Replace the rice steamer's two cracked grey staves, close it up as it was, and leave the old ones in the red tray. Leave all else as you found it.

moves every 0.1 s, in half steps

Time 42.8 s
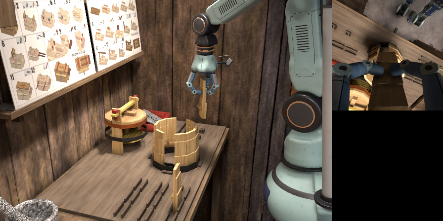C521 R536602550502600499465500406014t500484631i512504631m486508632e591499496

R502594530
R502610514503498500500
R501616506
R499610502
R498588499i494502498m508494495
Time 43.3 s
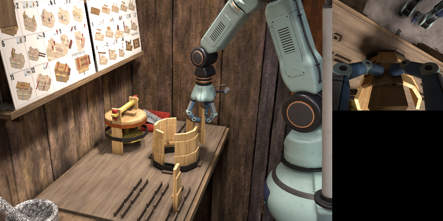C521 R536630553503600500466501406014t500484631i512504631m486508632e577504509

R498558499
R501530498
hold
R500500500i495499496m508496495
hold
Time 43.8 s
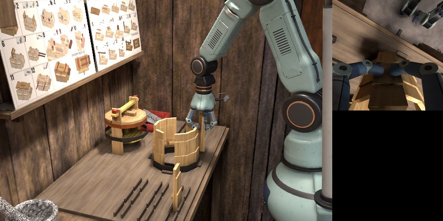C521 R536636553502600500466501406014t500484631i512504631m485508632e573506513

R497500500
R487500497496498499500
R474502495494498498500i495501498
R472504494497498498500
R478508496
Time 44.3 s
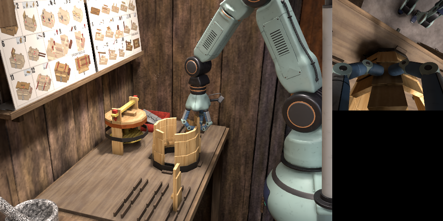C521 R531637551504600498467499405014t500484631i512503631m486508632e570508514

R490514497
R497520500499500502500
R500526500
R500528500
R500524500
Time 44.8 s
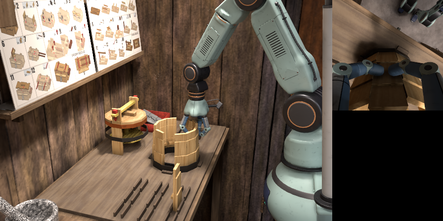C521 R531643551503600497467498405013t500484631i511503631m486508632e566510517

R500520500
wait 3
Rt500502499i496501499m506496497
Rt500501500i499500500m502499499
Rt500499500i501501500m499500500
Rt500497500i503502500m497502500
Rt500494501i505503500m496502500
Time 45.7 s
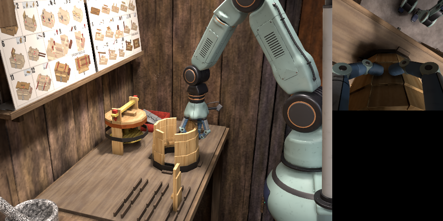C521 R531645551503600497467498405016t500483631i513504631m484509633e565511518

Rt500485501i515510500m489507499
Rt500489501i512509501m491506500
Ri508508501m494504500
R500498500i503504501
R500480500
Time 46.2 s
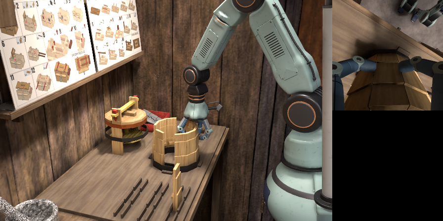C521 R531645551503600497467498405043t500470632i525514632m475515632e565511518

R500458500
R500430500
R500416497
R497420488500502500500
R494434472498506499500
